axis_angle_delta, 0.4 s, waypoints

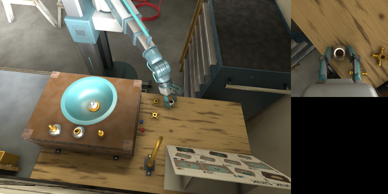R 487 -527 19, 38 -27 -88, -59 -81 -1, 47. Camera 362 -970 823, -3 49 -87, 99 11 3

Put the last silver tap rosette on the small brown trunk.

position: -0.5 -0.4 3.8; rotation: -0.04 -0.01 -1.00 0.5; gripper: 3.7
